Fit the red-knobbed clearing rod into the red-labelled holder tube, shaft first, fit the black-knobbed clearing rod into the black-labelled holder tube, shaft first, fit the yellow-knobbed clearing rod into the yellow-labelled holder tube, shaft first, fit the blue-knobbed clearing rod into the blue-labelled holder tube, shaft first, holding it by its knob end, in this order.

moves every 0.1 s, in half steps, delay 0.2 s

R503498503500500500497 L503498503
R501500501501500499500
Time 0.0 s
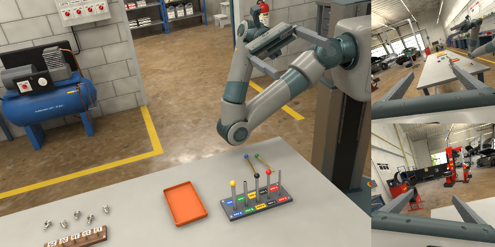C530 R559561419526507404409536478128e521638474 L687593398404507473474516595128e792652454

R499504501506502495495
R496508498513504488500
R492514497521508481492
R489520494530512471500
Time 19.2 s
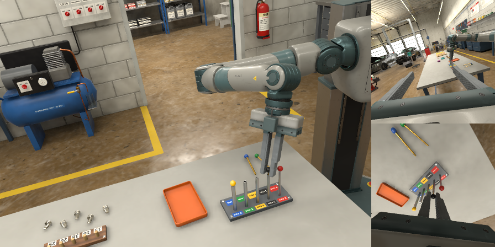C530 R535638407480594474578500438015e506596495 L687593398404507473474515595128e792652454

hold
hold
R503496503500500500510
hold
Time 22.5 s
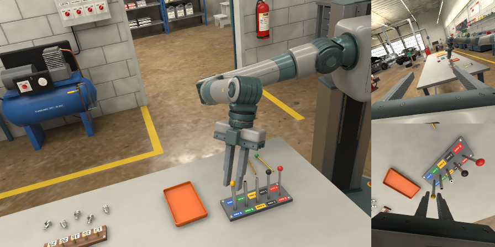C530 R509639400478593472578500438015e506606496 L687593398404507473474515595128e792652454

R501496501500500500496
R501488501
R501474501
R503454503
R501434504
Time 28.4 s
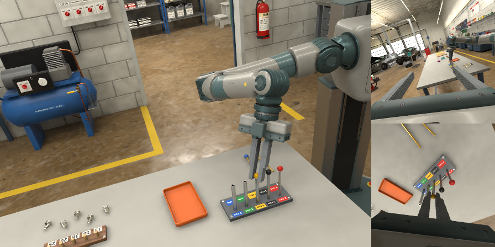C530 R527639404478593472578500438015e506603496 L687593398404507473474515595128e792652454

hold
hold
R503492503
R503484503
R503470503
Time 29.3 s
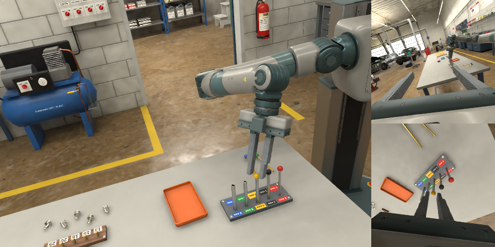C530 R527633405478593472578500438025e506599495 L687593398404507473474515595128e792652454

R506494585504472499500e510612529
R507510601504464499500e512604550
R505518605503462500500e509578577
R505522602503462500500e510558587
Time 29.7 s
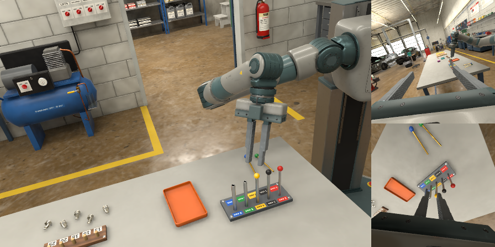C530 R527631416483594470586499449025e507616499 L687593398404507473474515595128e792652454

R504530604503460500500e514556600
R506538607503456500500e522560606
R507548611503454500500e529560624
R507554611501452501500e537550641
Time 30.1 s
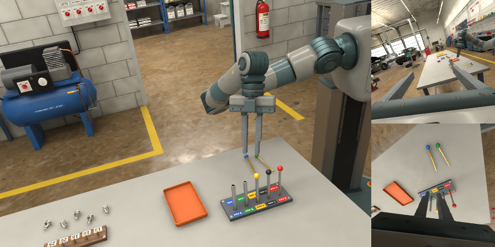C530 R528636433491594467596499471025e510628515 L687593398404507473474515595128e792652454

R507562608499454501500e546532657
R508566600499454501500e549514665
R506562585499464501500e551512639
R506558567499474501500e550520605
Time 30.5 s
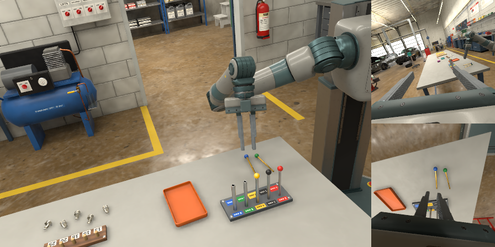C530 R529646451500594465600500498025e517635541 L687593398404507473474516595128e792652454

R503546546499486501500
R501534528
R500518516500498500500
hold
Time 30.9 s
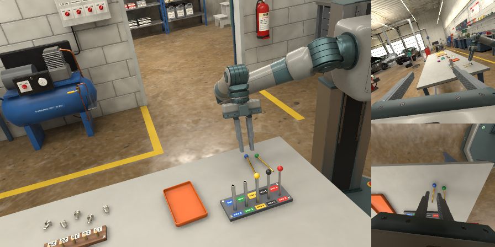C530 R530655460503593464600501510025e525639555 L687593398404507473474515595128e792652454

hold
hold
R503504503500498500500
R503512503500494500500
R503524503500494500500
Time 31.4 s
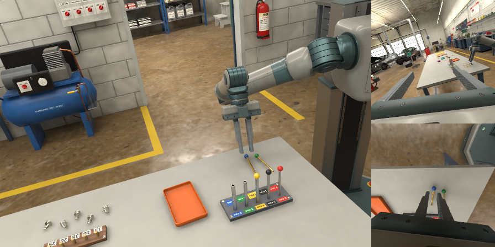C530 R530656461503593464599500510025e526639556 L687593398404507473474515595128e792652454

R501530504500494500500
R501530504
R503524503
R501514501
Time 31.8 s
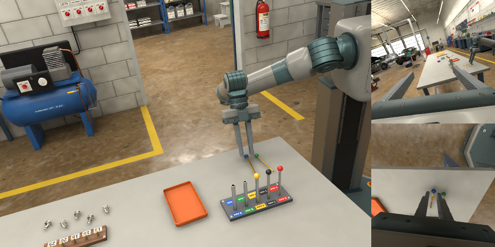C530 R530661461505593465599500514025e528642558 L687593398404507473474515595128e792652454

hold
hold
R501498501500500500497
R501496501500500500496
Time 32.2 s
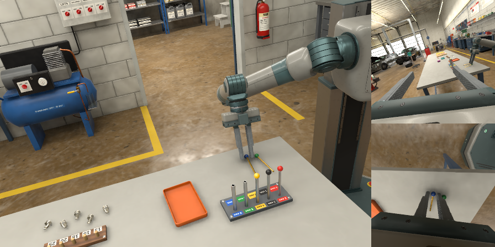C530 R530663461505593464599500514025e529642559 L687593398404507473474515595128e792652454

hold
R501498501500500500497
hold
R501498501500500500497
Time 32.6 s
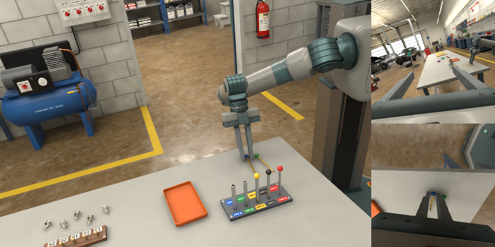C530 R530663461505593465599500514018e529642559 L687593398404507473474515595128e792652454

hold
hold
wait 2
R503488503
R503476503
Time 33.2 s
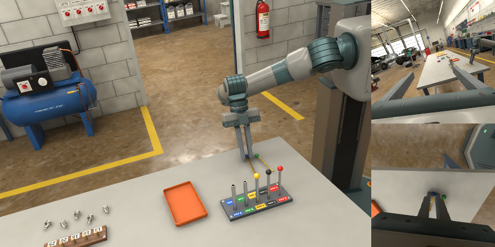C530 R530663461505593465599500514016e529642558 L687593398404507473474515595128e792652454

R501456501497500500500
R501438501493500501500
R501420501487500498500
R501410501485500498500
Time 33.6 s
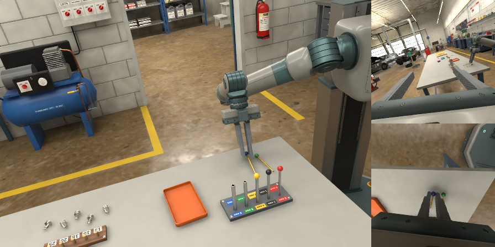C530 R530657461505593463599500514016e527640557 L687593398404507473474515595128e792652454

R501406501480500496500
R501408501479500497500
R501418501479500497500
R501428501479500497500
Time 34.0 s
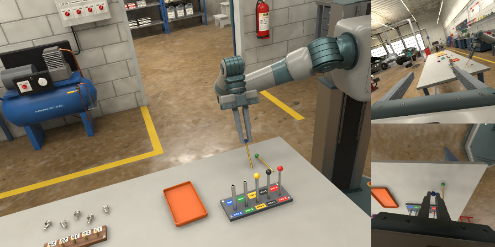C530 R530642461506588454599500514016e525639555 L687593398404507473474515595128e792652454

R501444501482500497500
R501458501487500498500
R501476501492500499500
hold
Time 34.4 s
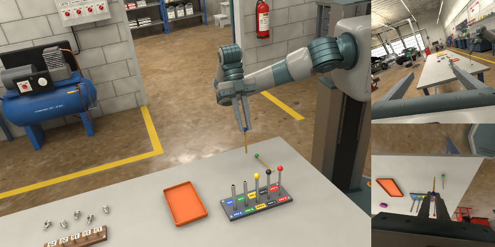C530 R530632461507583445599500513016e525640554 L687593398404507473474515595128e792652454

hold
hold
R503490503501502499495
R503478500501504499500
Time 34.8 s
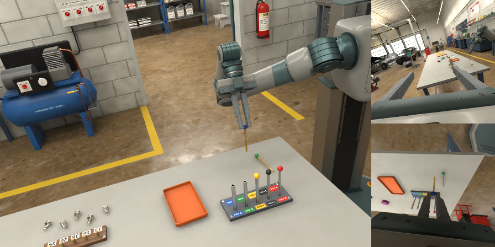C530 R530631461508582443599500514016e525640554 L687593398404507473474515595128e792652454

R501458499503510500495
R500438497504516499504
R500414497507522499500
R499398493509528498500
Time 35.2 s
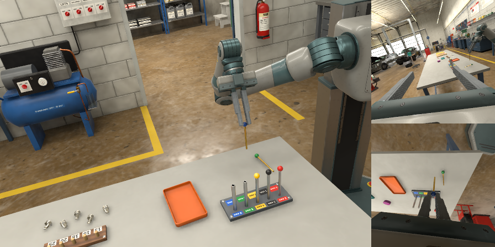C530 R530625461505583444600500509015e522635552 L687593398404507473474516595128e792652454

R493394474509532498500
R486404451507534496500
R476432422506536498500
R469460399504536499500
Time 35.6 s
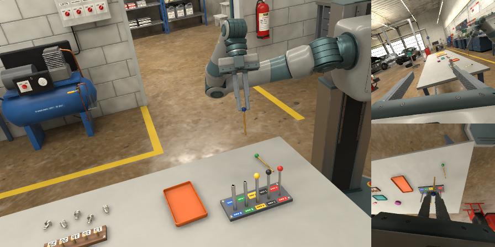C530 R528609457497586448600498491015e511618540 L687593398404507473474516595128e792652454

R464482387506536500500e472438405
R462492384504536502500e479450401
R460496383503536503500e485458398
R462496384501536501500e490456404
